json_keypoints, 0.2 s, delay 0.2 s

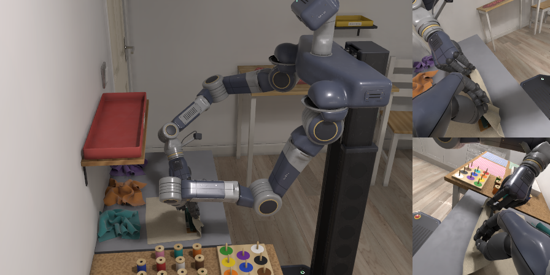R 441 -44 55, -32 0 -95, 0 100 0, 0, tips 16 47 121, 23 54 124, 5 53 124, -10 43 56, -22 42 51. L 439 94 55, -32 -5 -95, -1 100 -5, 0, tips 16 -43 123, 24 -54 125, 6 -54 124, -10 -43 56, -22 -42 51. Base. Camera 508 1289 942, -8 -89 -44, -100 9 0
{"right": {"points": [479.1, -43.9, 169.2, 441.2, -53.7, 55.3, 441.2, -33.7, 55.3], "thumb": [15.9, 47.1, 121.3], "index": [23.5, 53.6, 124.4], "middle": [5.0, 53.3, 123.7], "ring": [-9.7, 43.1, 55.8], "little": [-21.7, 41.9, 51.0]}, "left": {"points": [477.2, 100.5, 168.9, 438.8, 104.3, 54.8, 439.0, 84.4, 55.8], "thumb": [16.0, -43.0, 122.8], "index": [23.7, -53.9, 125.3], "middle": [5.7, -53.9, 123.8], "ring": [-9.8, -42.9, 55.7], "little": [-21.9, -41.9, 50.8]}, "base": [0.0, 0.0, 0.000]}

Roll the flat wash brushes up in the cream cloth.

{"right": {"points": [503.4, -43.3, 157.4, 457.8, -53.3, 46.4, 457.8, -33.3, 46.4], "thumb": [17.4, 58.2, 116.4], "index": [21.7, 45.9, 121.2], "middle": [5.1, 46.4, 120.0], "ring": [-9.8, 43.3, 55.6], "little": [-21.2, 41.4, 51.4]}, "left": {"points": [501.2, 100.8, 157.5, 454.9, 104.6, 46.4, 455.0, 84.7, 47.5], "thumb": [17.4, -58.4, 116.4], "index": [21.3, -43.7, 121.3], "middle": [5.4, -46.9, 120.1], "ring": [-9.9, -43.1, 55.4], "little": [-21.4, -41.6, 51.0]}}
